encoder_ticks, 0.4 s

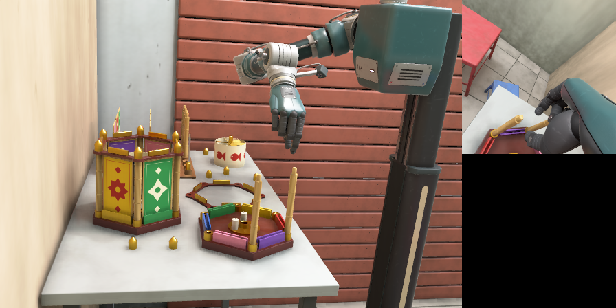R joints 66 14 -81 112 66 -61 6, 352 200 243, 0 5 -100, 1 100 5, 15, tips 16 26 124, 16 68 126, 6 43 72, -10 41 62, -22 40 57. Torso joints 777. Base. Camera 667 1198 514, -17 -95 -28, -99 15 7
2804,2210,1129,3325,2802,1350,2111,15,16,26,124,16,68,126,6,43,72,-10,41,62,-22,40,57,777,0,0,2048

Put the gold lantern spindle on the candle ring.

2791,2396,1208,3404,2853,1355,2151,15,15,26,124,16,68,126,6,43,74,-10,41,65,-22,40,58,777,0,0,2048
